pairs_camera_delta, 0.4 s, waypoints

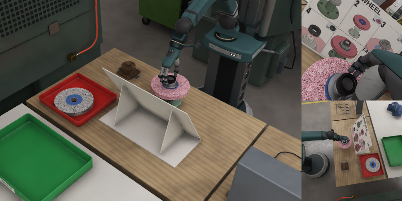R 90 -101 1715, 5 81 59, -68 46 -57, 57, tips 13 10 124, 21 82 126, 4 82 125. Base. Camera 1180, 4 -76 -65

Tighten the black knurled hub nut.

position x=+2 y=-7 z=-7 rotation rx=+0.0 ry=+0.0 rz=+0.1 grip=+10 thumb thumb_x=+3 thumb_y=-7 thumb_z=+0 index index_x=+0 index_y=+9 index_z=+0 middle middle_x=+0 middle_y=+10 middle_z=+0 | base forward=+0 left=+0 turn_left=+0.0
